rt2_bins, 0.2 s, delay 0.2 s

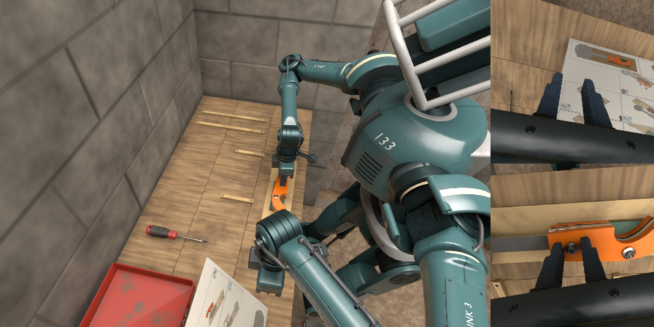R 278 -150 62, -1 1 -100, 1 100 1, 23. L 350 270 240, 1 0 -100, 15 99 0, 26. Base. Camera 399 502 878, 1 -66 -75, -100 -3 1

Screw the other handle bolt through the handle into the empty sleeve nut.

0 128 129 128 128 128 57 230 128 128 128 128 128 128 195 128 128 128
